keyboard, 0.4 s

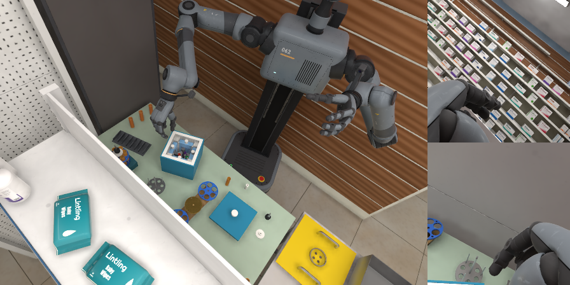R -93 791 583, 20 97 -12, -65 4 -76, 15, tips 17 25 124, 25 68 125, 6 44 75, -13 40 67. L 346 454 449, -100 1 -10, -9 21 97, 96, tips 17 13 122, 29 -106 123, 6 -107 125, -18 -107 121. Camera 1049, 10 82 56, 99 -12 0

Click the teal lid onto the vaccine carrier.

R> d72 f10 s72 k2 q13 l6
